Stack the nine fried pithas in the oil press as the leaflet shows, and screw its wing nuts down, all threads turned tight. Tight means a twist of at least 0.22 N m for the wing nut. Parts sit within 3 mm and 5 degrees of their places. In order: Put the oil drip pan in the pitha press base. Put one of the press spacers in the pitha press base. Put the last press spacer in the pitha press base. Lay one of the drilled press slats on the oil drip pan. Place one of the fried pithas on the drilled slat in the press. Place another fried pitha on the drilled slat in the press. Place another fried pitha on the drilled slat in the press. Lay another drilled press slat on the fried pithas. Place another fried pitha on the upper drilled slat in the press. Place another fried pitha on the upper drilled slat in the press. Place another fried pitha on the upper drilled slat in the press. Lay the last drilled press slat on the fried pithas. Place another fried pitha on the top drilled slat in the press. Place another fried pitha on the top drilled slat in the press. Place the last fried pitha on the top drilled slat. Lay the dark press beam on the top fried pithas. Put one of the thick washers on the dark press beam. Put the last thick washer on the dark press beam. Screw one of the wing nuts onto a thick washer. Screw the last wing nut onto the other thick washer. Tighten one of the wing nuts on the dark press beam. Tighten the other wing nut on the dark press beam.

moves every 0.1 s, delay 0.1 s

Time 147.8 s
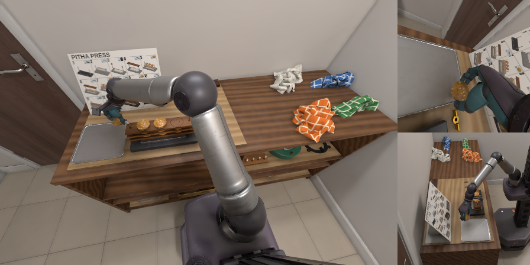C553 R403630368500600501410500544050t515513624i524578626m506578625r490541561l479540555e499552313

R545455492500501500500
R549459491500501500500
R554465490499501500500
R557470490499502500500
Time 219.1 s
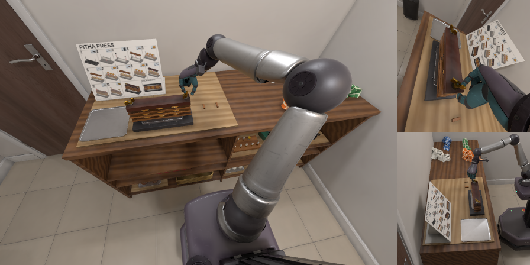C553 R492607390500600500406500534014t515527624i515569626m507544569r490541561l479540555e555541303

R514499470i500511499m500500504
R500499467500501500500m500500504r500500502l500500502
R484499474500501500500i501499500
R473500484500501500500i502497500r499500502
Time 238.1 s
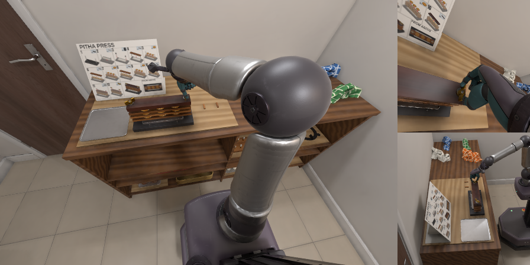C553 R484608387498600501513499599010t500529622i518564626m506543575r490540566l478539559e527532285

Ri491498498
Rt534510498
R507499499499504499500t534508498i491501498
R506500499499490499500t535507498i490501498
R506499499499476499500t534507498i490501498
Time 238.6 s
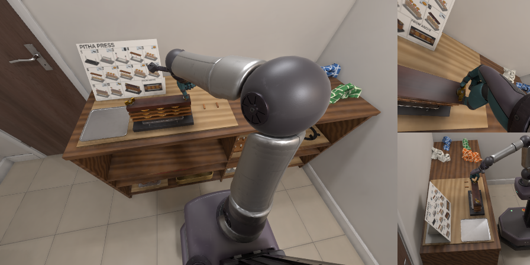C553 R484608387499600501513499599009t500530622i518565626m506543575r490540566l478539559e527532285

R506496499500468498500i490501499
R506491500500468498500t532507498i490501498
R505483500501474499500t530507498i491501499
R501476500501482500500t527507498
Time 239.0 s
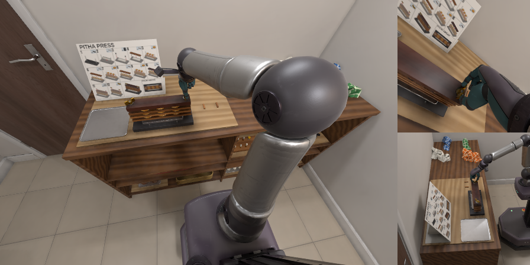C553 R484608387500600499477501597011t510529623i515567625m506543575r490540566l478539559e531531284

R491475498502496500500
R477479495502509500500t521508496
R460492492500516499500t498499500i498498499
R450495492500519500500t483493503i500498500
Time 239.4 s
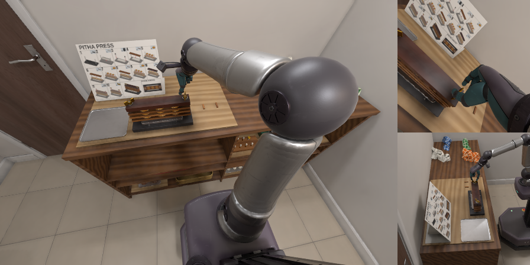C553 R480602386500600500468500595007t536535621i514569626m506543575r490540566l478539559e530531284

R443495490500519500500t481493503i500498500e479506518
R440495489501518500500t488495501
R438495489501517500500t494498500i500499500
R438497489500517500500
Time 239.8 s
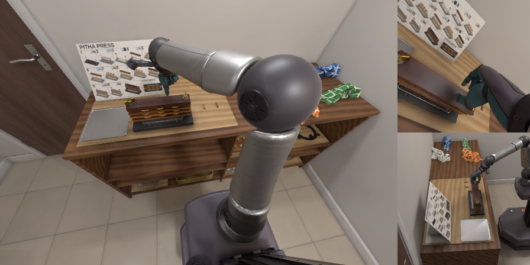C553 R463600384500600500486500599013t517527624i515567625m506543575r490540566l478539559e525533289

R439499489500516501500
R439501489500515501500
R441503489501515501500
R444506489500514500500
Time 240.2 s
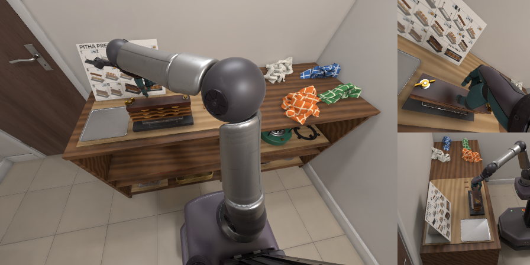C553 R442600381500600500505500600013t515527624i515567626m506543575r490540566l478539559e512538297

R453508491500511500500
R465508493500508500500
R480505495
R492502497
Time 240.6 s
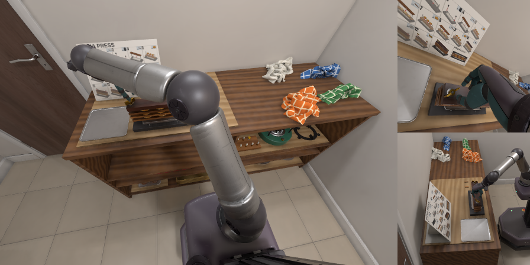C553 R424602378500600500520500598013t515527624i515567626m506543575r490540566l478539559e497546302

hold
hold
hold
R501500499500499500500
R501501499500491500500
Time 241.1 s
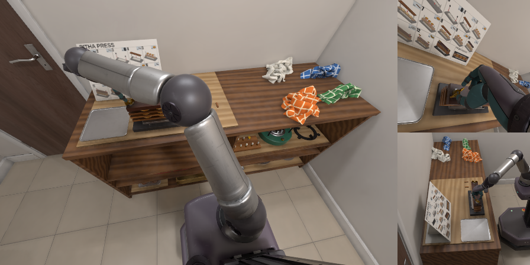C553 R422603377500600500521500598013t515527624i515567626m506543575r490540566l478539559e495547303

R501504498500483500500
R501507498500484500500
R501511498
R500511499
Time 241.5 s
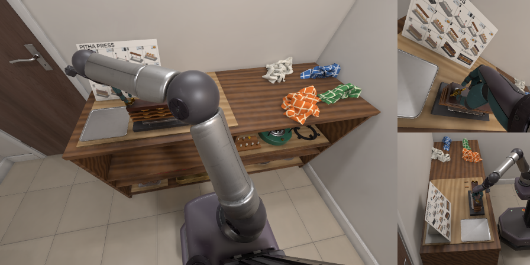C553 R422605377500600500506500600013t515527624i515567626m506543575r490540566l478539559e498545302

R501509499500502501500i500499500
R502505500500513501500t500506499i501493498m500500499l501500499
R502502499500525500500t500502500i500498500m500501500l501500500
R501500499500534500500t501507498i501492498m500500499r500501499l500500499
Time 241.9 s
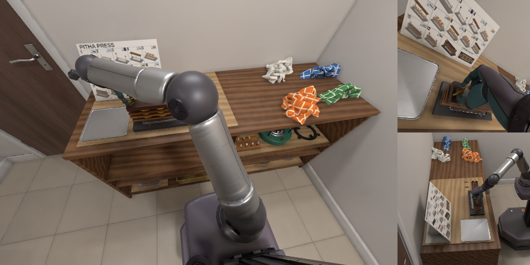C553 R422608377500600500517500599009t515529624i515563625m506543574r490540566l479539559e495547303

R501499499500538500500t502514496i502486496m500500497r500500497l500500498e465528509
R501499499500539500500t503516496i503484495
R502499499500538500500t503509498i501492498m500500497r500500497l501500497
R501499498501527500500t504507499i501494499m500500497r500500497
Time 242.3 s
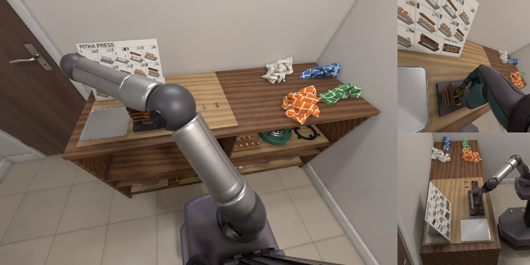C553 R422608377500600500558500581004t511532623i516559624m507543571r490540563l479539557e484556306

Rt504505499i500496499m500500497r500500497l501501498
Rt505503500i500497499m500500497r500500497l500500498
Rt504501500i500498499m500500497r499501498l500501498
Ri500499500m500500499r499502499l500500499
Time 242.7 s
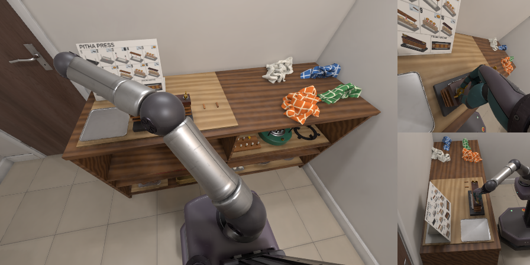C553 R422608377500600501568500574006t511531623i516561625m507544567r490540559l479540554e480560306

R502499499499503500500t503500500m500500501r500501501l500500501
R502499500499514500500i499500500m500500503r500500503l500499502
R502499500500525500500t504500501m500500504r500500503l500499503
R501500499500523500500t504499501i499503500r500500503
R501500498500514500500m500500503l500500502
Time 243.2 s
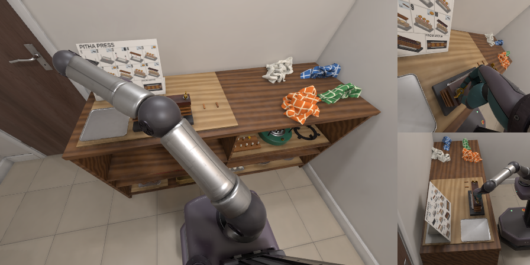C553 R422608377500600500577500564007t511530624i516561625m507543569r490541562l478539556e476566308

Rr500500502
hold
Rl501500501
hold
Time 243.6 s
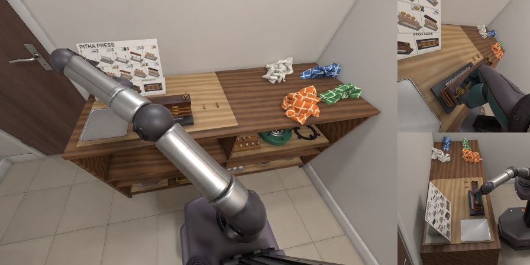C553 R422608377500600500584500555008t511530624i516562625m507543572r490541564l478539558e472572310

R502499499
R503499499m500500501
Rr500500501
hold
hold
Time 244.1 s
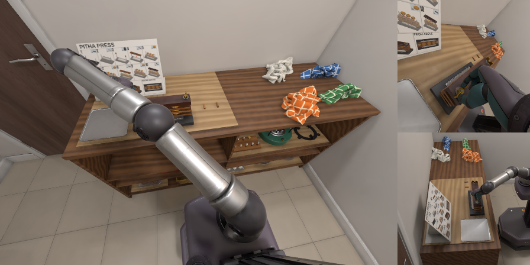C553 R422608377500600500584500555008t512530624i516562625m507543573r490541565l479539558e473572310

R503499497510512505500
R504500494521523510500
R504500492529531513500
R503501492530532511500
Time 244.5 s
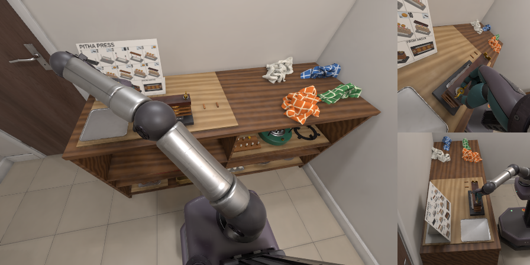C553 R422608377493598520593499536009t512529624i516562625m507543573r490541565l479539558e475565306

R502500494522523507500
hold
R502499498
hold
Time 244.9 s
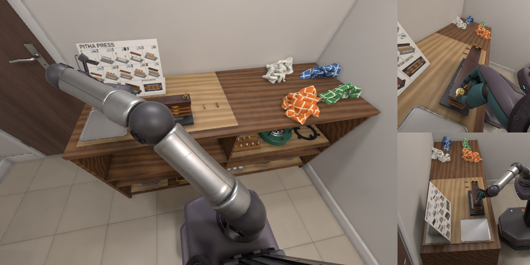C553 R423608376494592539599499517010t512528625i516563625m507543573r490541565l479539558e474563302

hold
R501498501488488497500
R501497504477476493500t502500500i499501500l500500501
R501494506470467489500t502499500i499502500m499500501
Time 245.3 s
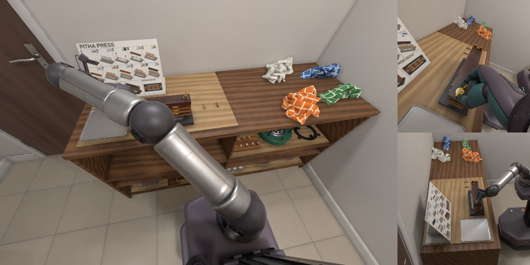C553 R423608376493596528596499528010t514529625i516564625m507543573r490541565l479539559e475564304

R500492506472464487500t501498500i499503500r500499501
R500488503481464489500
R500485500491464494500
R501485499498461498500t500499500e535457489
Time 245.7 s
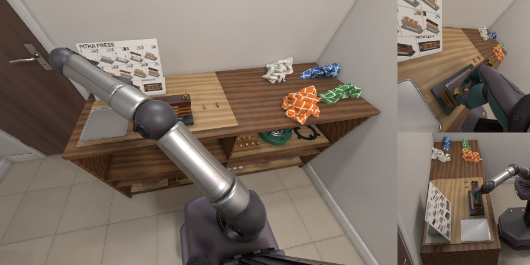C553 R422606377500600501579500562013t515527625i515567625m506543574r490540566l479539559e475567308

R502490499500457500500
R500496499500454500500
R500498498500452500500
R500499498500452500500
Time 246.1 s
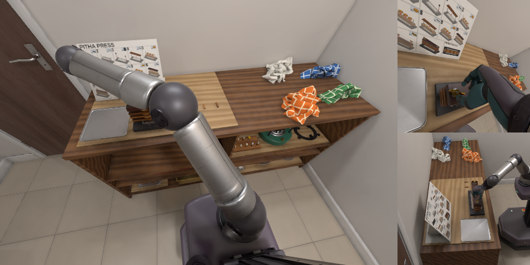C553 R422603377501600500532500595014t515526625i515567625m506543574r490540566l479539559e492549303

R501499498501452501500
R501499499500453501500
R501499499500453501500
R501499499500452501500
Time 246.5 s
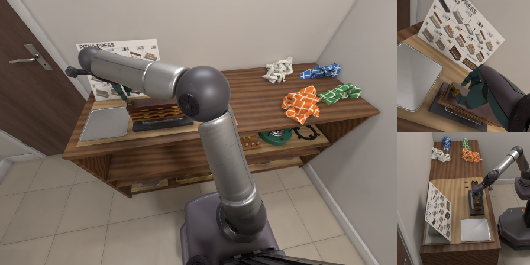C553 R422603377501600500475501597014t515526625i515567625m506543574r490540566l479539559e506542303

R501499499500452501500e536500521
R501499499500452501500
R501499499500453501500
R501499499500453501500
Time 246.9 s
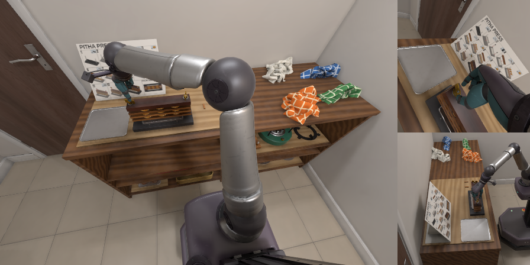C553 R422603376501600500432501573014t515526625i515567625m506543574r490540566l479539559e515542308

R501498499500452501500
R502498500500452501500e515536548
R502499500499452500500
R502499500499452500500
